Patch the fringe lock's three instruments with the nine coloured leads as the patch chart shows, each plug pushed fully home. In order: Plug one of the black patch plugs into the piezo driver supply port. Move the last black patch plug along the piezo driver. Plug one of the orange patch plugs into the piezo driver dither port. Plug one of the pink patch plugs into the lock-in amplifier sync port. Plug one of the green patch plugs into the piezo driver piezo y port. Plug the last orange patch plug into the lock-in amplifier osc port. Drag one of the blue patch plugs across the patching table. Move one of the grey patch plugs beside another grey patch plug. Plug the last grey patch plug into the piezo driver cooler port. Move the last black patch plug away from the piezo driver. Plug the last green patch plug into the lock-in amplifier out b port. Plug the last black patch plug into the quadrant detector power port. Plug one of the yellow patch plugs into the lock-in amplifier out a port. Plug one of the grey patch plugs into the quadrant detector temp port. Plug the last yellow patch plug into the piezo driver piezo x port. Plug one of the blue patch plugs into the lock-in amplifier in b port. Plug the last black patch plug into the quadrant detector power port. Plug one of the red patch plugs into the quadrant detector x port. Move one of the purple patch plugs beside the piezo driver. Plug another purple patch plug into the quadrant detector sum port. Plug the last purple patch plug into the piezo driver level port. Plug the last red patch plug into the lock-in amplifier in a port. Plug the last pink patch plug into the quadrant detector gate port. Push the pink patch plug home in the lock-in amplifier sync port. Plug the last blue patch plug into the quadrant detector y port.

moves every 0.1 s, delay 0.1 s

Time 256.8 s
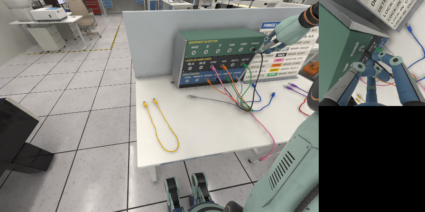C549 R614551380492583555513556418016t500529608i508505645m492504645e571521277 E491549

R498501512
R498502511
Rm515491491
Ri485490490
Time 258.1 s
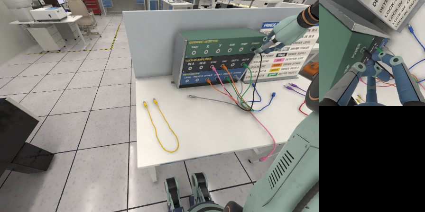C549 R614551380492583556513556418017t500529608i510505644m491504645e571521277 E491549

Ri508504499m492504499
Ri505503501m495503501
Ri501501502m499501502
Ri498500503m502500503
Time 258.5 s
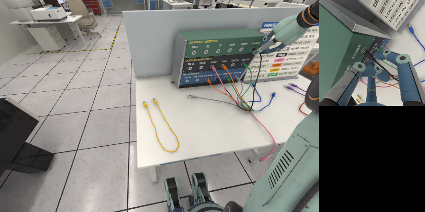C549 R614551381492583556513556418030t500529608i518509643m483509644e571521277 E491549

hold
hold
hold
R501489493i499500501
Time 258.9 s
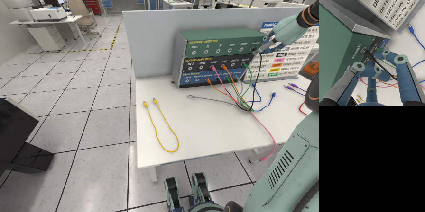C549 R614551381492583556513556418027t500529608i516509646m485508647e571521277 E491549

R501479484500499499500
R497477472499495495500
R491483467497489490500
R480494473495480483500
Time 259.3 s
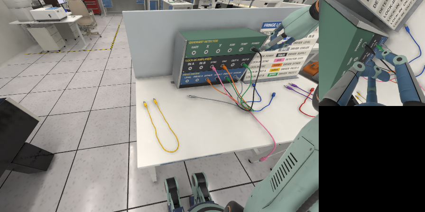C549 R613543372493583555520555419027t500529608i515509647m485508647e567517270 E491549

R472506484493474477500
R469511491492471476500
R469512492492470476500
R470512493492470477500
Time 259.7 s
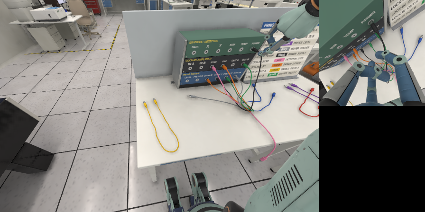C549 R602546365502589545565533432027t500529608i515509647m485508647e557513263 E491549

R470512493492470478500
R471512493492469479500
R471511493492469479500
R472511494492469480500
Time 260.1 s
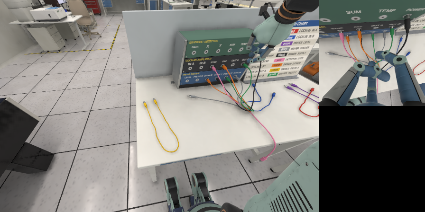C549 R589551362513591538595499469027t500529608i515509647m485508647e551510256 E491549

R472512494492469481500
R473512493492468481500
R473511493491468481500
R473511493491468481500
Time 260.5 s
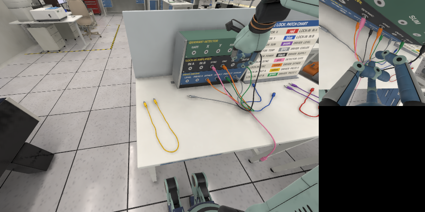C549 R578556359523590536594469518027t500529608i515509647m485508647e549509250 E491549

R473511494492468481500
R474511494492468481500
R475511493491468482500
R475511493491468482500
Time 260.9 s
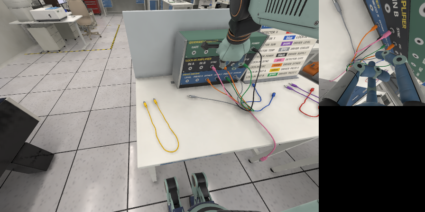C549 R566561356531587538561451562027t500529608i515509647m485508647e549508244 E491549

R474511493492467481500
R475511494492468481500
R476511493492468482500
R475511493492467481500
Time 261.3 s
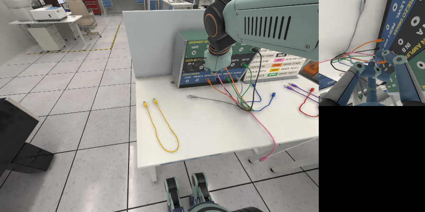C549 R556566353536582544509450586026t500529608i515509647m485508647e552507240 E491549

R475511493492467481500
R476511494492468481500
R476511494493468481500
R476511493493467480500
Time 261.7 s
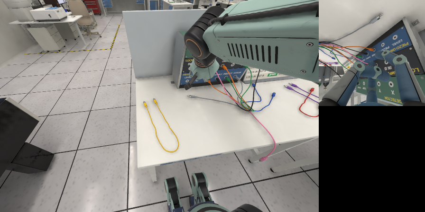C549 R545570350535578552454466582027t500529608i515509647m485508647e555507237 E491549

R476511493493468480500
R477510494494468481500
R477510494495468481500
R477511493495467480500
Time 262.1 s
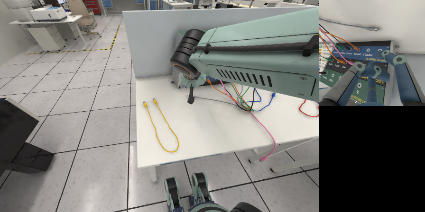C549 R534575348530573562413493550027t500529608i515509647m485508647e558507236 E491549

R477511493496468480500
R477510494497468479500
R478510494497468479500
R478510494497468480500
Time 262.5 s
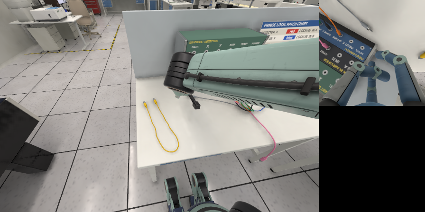C549 R524579345520569570403525503027t500529608i515509647m485508647e561507236 E491549

R477510493498467479500
R478510493500468479500
R478511494500468480500
R479510495501468480500
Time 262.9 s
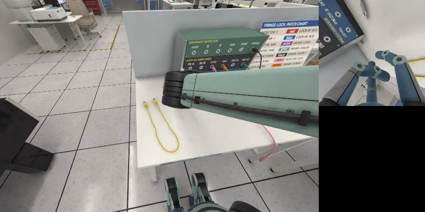C549 R514583342506566575425553459027t500529608i515509647m485508647e562507235 E491549

R478510494502467480500
R478510494502467480500
R478510494503467480500
R479510495504468481500
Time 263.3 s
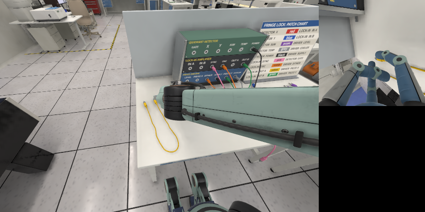C549 R503588340488565575473571435027t500529608i515509647m485508647e562507235 E491549

R480509495505470482500
R484508496505474485500
R488505497504481490500
R494502498502490495500
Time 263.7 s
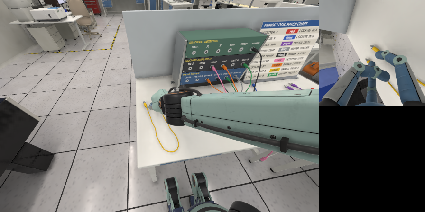C549 R495592338474564572518576438027t500529608i515509647m485508647e561507236 E491549

R498501499
R500500500500499500500
hold
hold
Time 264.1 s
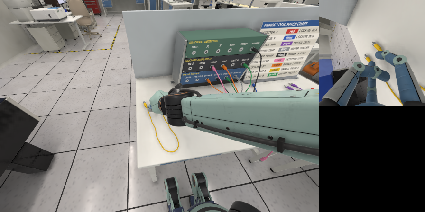C549 R494592337471564571524576440026t500529608i515509647m485508647e561507236 E491549

R493500496
R486500492
R481500488499500500500
R478500487
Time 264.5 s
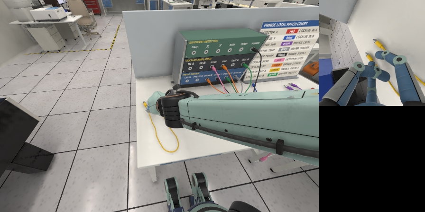C549 R490592335471565571524576440027t500529608i515509647m485508647e562507238 E491549

R480501488
R485501491
R492500495
hold
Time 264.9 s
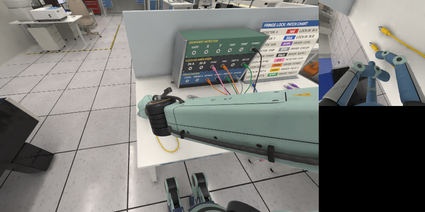C549 R483592330472565570524576440026t500529608i515509647m485508647e561508241 E491549

hold
hold
R500506508501499500500
R499511517
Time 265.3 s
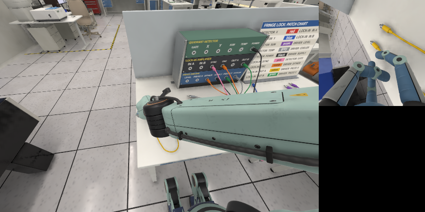C549 R482593332471565571524576440027t500529608i515509647m485508647e560508242 E491549

R498515521
R498516521501499500500
R499516514
R499515506500500500500
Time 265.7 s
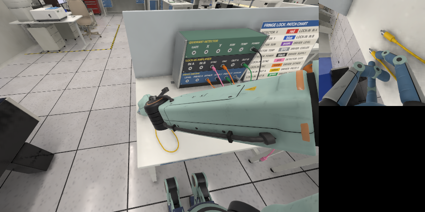C549 R482600340470564571525577441027t500529608i515509647m485508647e553508248 E491549

R499509501
Ri501503501m500504501
Ri501508501m499508502
Ri502512502m498513503
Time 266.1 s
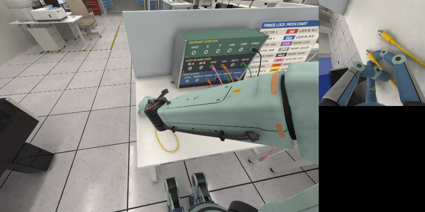C549 R482601340470564571525577441023t500529608i514505646m486504646e552508249 E491549

Ri490503500m510504500
Ri481496491m518496491
hold
Ri486498492m514498492
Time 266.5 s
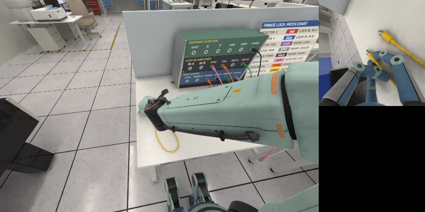C549 R482602340470564571525577441019t500529608i511503645m489503645e552508249 E491549

Ri487501493m513501493
Ri487502494m513502494
hold
hold
Ri488501495m512502495
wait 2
R500500500
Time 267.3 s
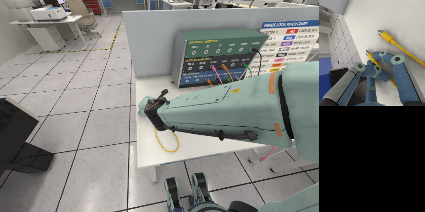C549 R481602340470564571525577441019t500529608i511503644m489503644e551509249 E491549

R500498500
R500496500
R500494500
R500492499
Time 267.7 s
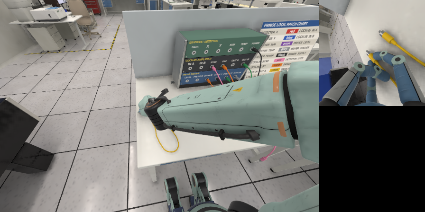C549 R482600340470564571525577441020t500529608i512505645m489505644e552508249 E491549

R500488499
R500476496501501500500
R501464492
R503457486
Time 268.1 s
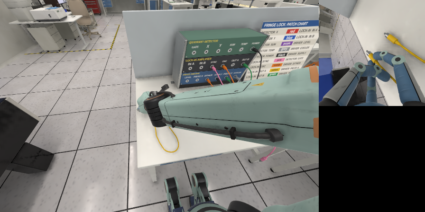C549 R482590338471564572525577441020t500529608i512505645m489505644e557508244 E491549

R504458481
R503465481
R502475485499499500500
R500487492
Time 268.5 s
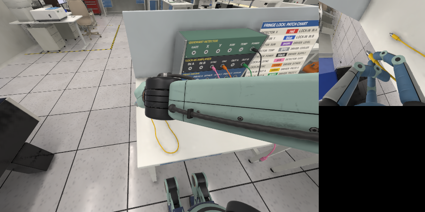C549 R483575331470564571525577441020t500529608i512505645m489505644e568508237 E491549

hold
hold
hold
hold
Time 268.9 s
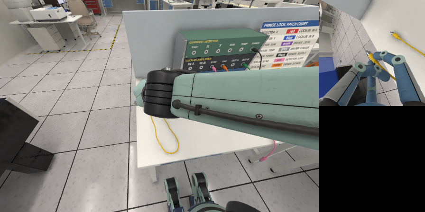C549 R483574330470564571525577441020t500529608i512505645m489505644e569508236 E491549

hold
B500498500
B500495500
B500491500
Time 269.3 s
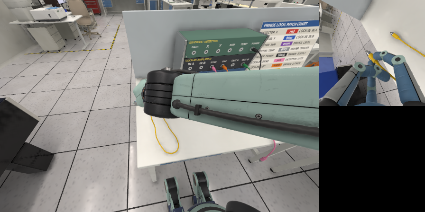C549 R483574330470564571525577441020t500529608i512505645m489505644e568508236 E491549

B500488500
B500485500
B500482500
B500479500
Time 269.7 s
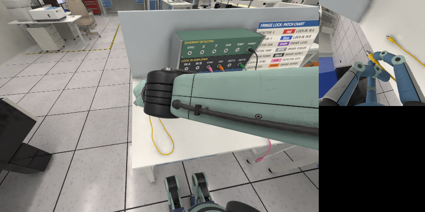C549 R483574330470564571525577441020t500529608i512505645m489505644e569508236 E491549

B500476500
B500474500
B500472500
B500469499
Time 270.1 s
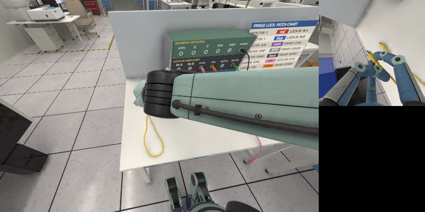C549 R483574330470564571525577441020t500529608i512505645m489505644e569508236 E491549

B500468499
B501466500
R500500500 B501464500
B500463500
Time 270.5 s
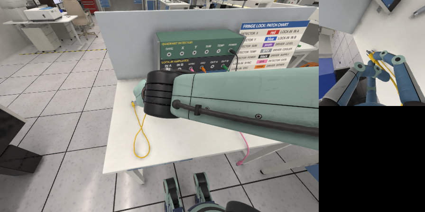C549 R483574330470564571525577441020t500529608i512505645m489505644e568508236 E491549

B500462500
B500462500
B500461500
B500461500
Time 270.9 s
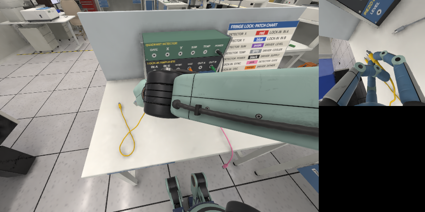C549 R483574330470564571525577441020t500529608i512505645m489505644e568508236 E491549

B500461500
B500461499
B500462499
B500463500
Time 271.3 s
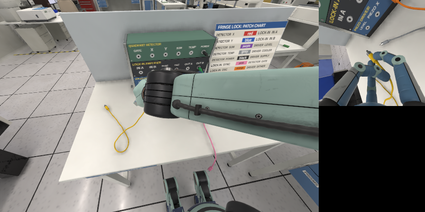C549 R483574330470564571525577441020t500529608i512505645m489505644e568508236 E491549

B500464500
B500465500
B501467500
B501469500
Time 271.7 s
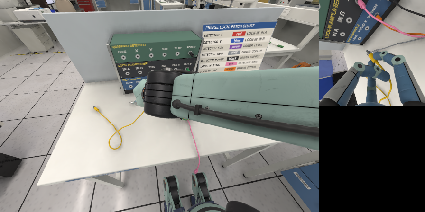C549 R483574330470564571525577441020t500529608i512505645m489505644e567508236 E491549

B500472500
B500474500
B500476500
B500479500
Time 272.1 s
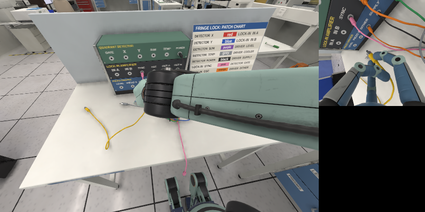C549 R483574330470564571525577441020t500529608i512505645m489505644e567508236 E491549

B500482500
B500485499
B500488499
B500491500
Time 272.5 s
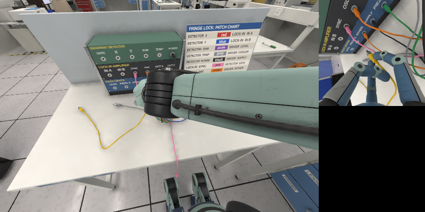C549 R483574330470564571525577441020t500529608i512505645m489505644e568508236 E491549

B500494501
hold
hold
hold
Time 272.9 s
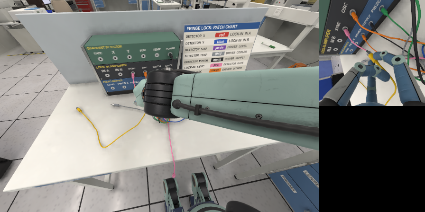C549 R483574330470564571525577441020t500529608i512505645m489505644e569508236 E491549

hold
R505492503500503500500
R511483507500507500500
R519475512500511500500
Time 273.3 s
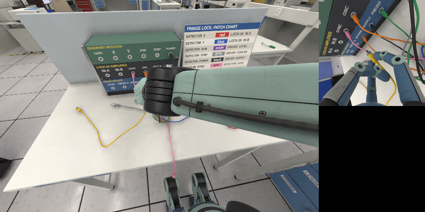C549 R485571332474564572522577440020t500529608i512505645m489505644e569508236 E491549

R524474517500514500500
R525485527500513500500
R523500536499510500500
R515511539500506499500
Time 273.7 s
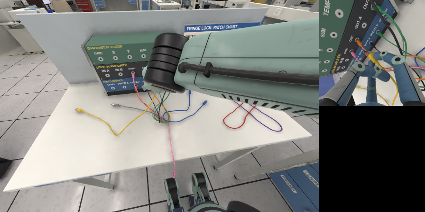C549 R496564343486565575511576436020t500529608i512505645m489505644e565507236 E491549

R507515537
R503514530
R502511521
R501506511
